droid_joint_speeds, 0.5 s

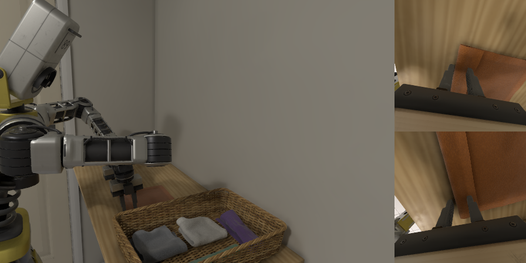R joints 88 15 -110 108 -106 73 13, 363 -11 32, 12 -2 -99, 99 -9 12, 30. L joints 96 41 -121 119 74 -62 -13, 380 154 32, 12 -1 -99, 99 -9 12, 27. Torso joints 447. Base. Camera 53 -903 532, 55 81 -21, 83 -55 4

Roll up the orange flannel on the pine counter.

[-0.04, -0.01, -0.03, -0.03, -0.05, -0.03, 0.01, 0.73, -0.05, -0.02, -0.02, -0.03, -0.05, 0.03, 0.01, 0.75, 0.000, 0.000, 0.000, 0.000]
